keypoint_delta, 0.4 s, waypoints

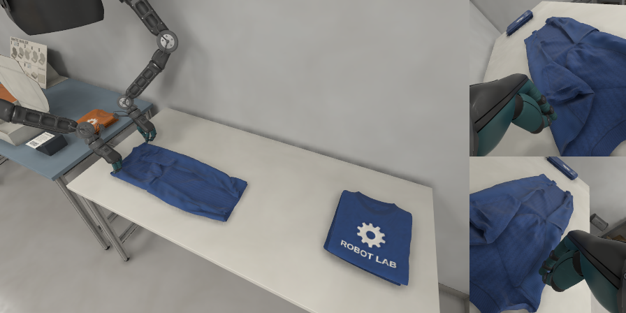R -559 885 863, -6 100 4, 89 7 -44, 0, tips 13 43 122, 23 51 126, 3 51 125, -12 51 121. L -465 883 1063, -6 100 2, -89 -7 44, 0, tips 12 -46 122, 23 -47 125, 3 -53 126, -13 -51 122. Base. Camera 1745, 0 69 73, 100 0 0

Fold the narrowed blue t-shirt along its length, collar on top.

R485498509468501517549501477t500473502i500527501m500523501r500524500 L482498506467501518551502476t501531502i500469502m500476500r500475500 B500500500
